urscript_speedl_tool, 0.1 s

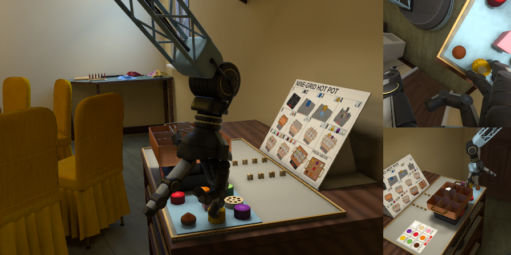R -8 353 747, -19 97 -16, 74 25 62, 149, tips 0 -117 161, 30 104 172, 0 56 178, -30 -25 119. Camera 424, -1 23 97, 100 4 0

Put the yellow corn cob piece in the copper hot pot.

speedl(in_tool([0.000, 0.000, 0.000, 0.00, 0.00, 0.00]), a=5)
rq_move(0)
set_thumb([0.000, 0.000, 0.000])
set_index([0.000, -0.013, 0.009])
set_middle([0.000, 0.016, 0.003])
set_ring([0.000, 0.000, 0.000])
